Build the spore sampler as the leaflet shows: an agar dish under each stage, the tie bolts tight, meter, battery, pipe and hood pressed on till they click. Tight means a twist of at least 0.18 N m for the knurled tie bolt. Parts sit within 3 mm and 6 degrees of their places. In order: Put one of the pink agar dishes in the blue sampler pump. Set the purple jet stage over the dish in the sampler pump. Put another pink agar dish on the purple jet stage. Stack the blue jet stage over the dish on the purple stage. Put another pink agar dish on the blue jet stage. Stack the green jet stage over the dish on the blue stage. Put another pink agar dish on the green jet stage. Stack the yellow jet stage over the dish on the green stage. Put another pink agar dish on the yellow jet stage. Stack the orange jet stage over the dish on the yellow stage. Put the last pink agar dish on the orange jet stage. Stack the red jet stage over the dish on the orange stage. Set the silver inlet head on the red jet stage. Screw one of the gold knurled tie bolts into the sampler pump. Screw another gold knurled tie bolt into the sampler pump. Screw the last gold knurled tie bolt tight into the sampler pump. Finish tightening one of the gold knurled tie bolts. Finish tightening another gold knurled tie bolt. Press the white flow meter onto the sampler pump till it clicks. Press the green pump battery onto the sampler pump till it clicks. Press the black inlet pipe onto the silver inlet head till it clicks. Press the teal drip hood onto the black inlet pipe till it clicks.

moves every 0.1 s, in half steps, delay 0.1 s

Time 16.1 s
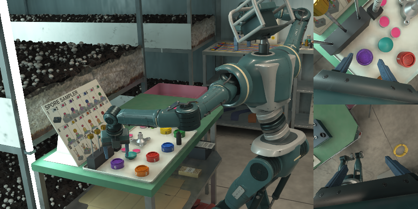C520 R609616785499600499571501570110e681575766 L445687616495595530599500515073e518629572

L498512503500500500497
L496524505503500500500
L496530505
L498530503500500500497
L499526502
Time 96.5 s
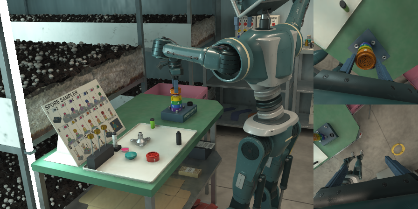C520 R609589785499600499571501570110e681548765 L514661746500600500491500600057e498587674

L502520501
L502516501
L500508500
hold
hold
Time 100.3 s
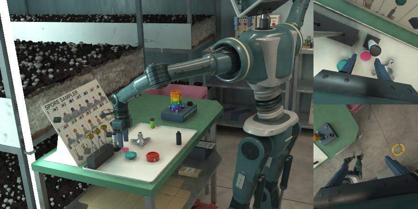C520 R609589785499600499571501570110e681548765 L449691651500600500529500596053e494598601

hold
hold
hold
L504514501500498500497
L506528502500498500496
L504532501498500499497
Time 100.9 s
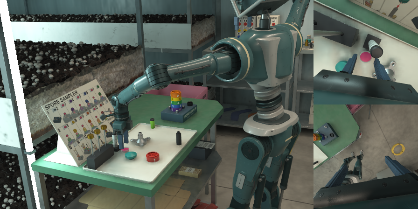C520 R609589785499600499571501570110e681548765 L450693651500600500528500596049e493599602

L503528500
L503516500499500502500
hold
hold
L500500500500500500497
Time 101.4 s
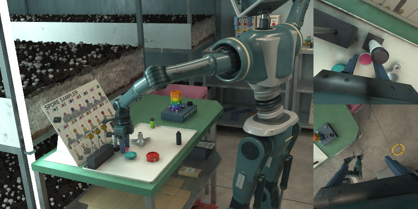C520 R609589785499600499571501570110e681548765 L451698651499600499528501596047e492600604

L500500500501500498496
L500500500501500498497
L500500500500500500500
L500500500500500500497
hold
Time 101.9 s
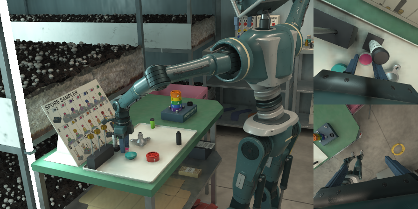C520 R609589785499600499571501570110e681548765 L451698651500600500528500596039e492601604

L500500500500500500497
hold
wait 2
L500480503
L504458508e504480488
L518442529
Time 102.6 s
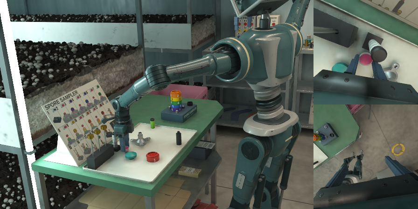C520 R609589785499600499571501570110e681548765 L451695651500600500528500596038e493600604

L534436551
L547440570
L553448580
L557458585500498500500
L557464590e484484548
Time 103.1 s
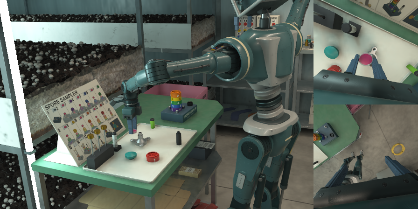C520 R609589785499600499571501570110e681548766 L461680667499600500528500596038e492595604

L559468592e480484560
L560470590e482484564
L562470591
L560472590
L560470590
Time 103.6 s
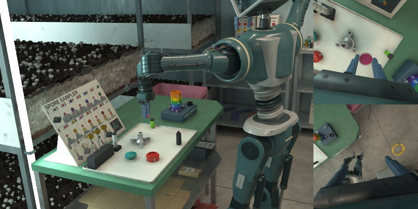C520 R609589785499600499571501570110e681548765 L477672691499600500527501596038e488591619

L559470592
L559470592501498498500
L560470590e504482588
L560472590
L559470589
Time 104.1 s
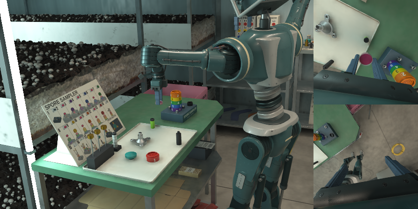C520 R609589785499600500571501570110e681548765 L493664715500600500526500596038e487588640

L560472590
L560474590
L557480588
L555484581500498500500
L542488564
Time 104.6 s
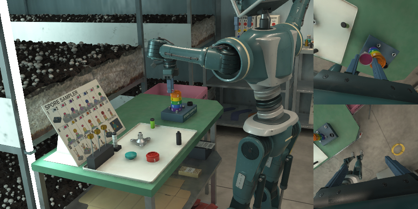C520 R609589785499600500571501570110e681548765 L509657738500600499526501596038e493586664

L529492544
L513496522
hold
L500500500
hold
hold
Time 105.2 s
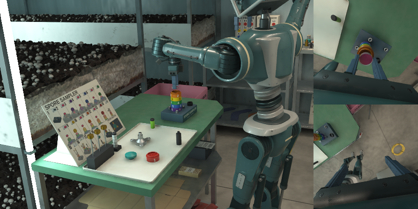C520 R609589785499600499571501570110e681548765 L514656746500600499526501597038e498586674

hold
L498510499
L500522497
L500524497
L501520498
L500516500
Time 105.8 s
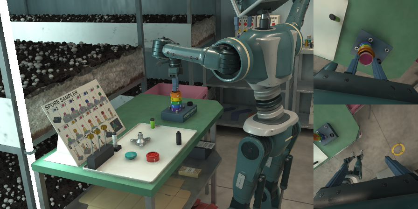C520 R609589785499600499571501570110e681548765 L514659746500600500526500597038e498587674

L500514500
hold
L500506500
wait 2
L500502500
L499500502500500500510
hold
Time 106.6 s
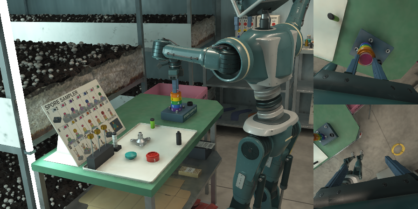C520 R609589785499600499571501570110e681548765 L514661746500600500526500597038e498588674

hold
hold
hold
hold
L499482494e499482494
L496466485
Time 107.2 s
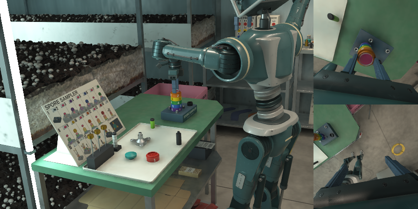C520 R609589785499600499571501570110e681548765 L514661746500600500526500597048e498588674

L488470456502500501503
L479488424500500500504
L475504404
L474512398500498500503
L473522400500498500500
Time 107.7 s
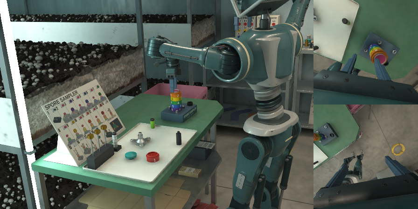C520 R609589785499600499571501570110e681548765 L510657732500600500525500597052e492584661

L474528401
L474532401498498499500
L473532400498498499504
L473532402e499510404
L473532402
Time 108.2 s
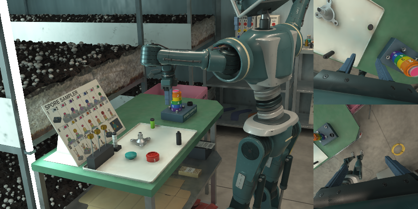C520 R609589785499600499571501570110e681548765 L503663705500600500524500597059e487587635

L473532402500498500500
L474532401500498500505
L474532401
L473532402499498502500
L473532402
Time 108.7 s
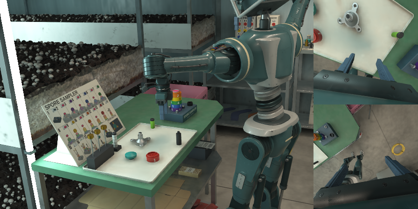C520 R609589785499600499571501570110e681548765 L496672679500600501523499597064e491592608

L474532401497498500504
L474532401
L473532402
L473532402
L474532401500498500504
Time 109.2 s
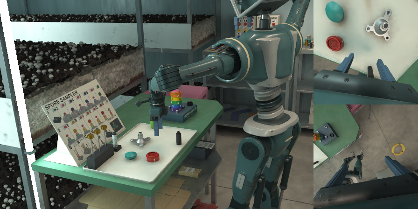C520 R609589785499600499571501570110e681548765 L489680653500600500522500598068e504597585

L476530405
L476528415
L482522434
L488514453
L492506477
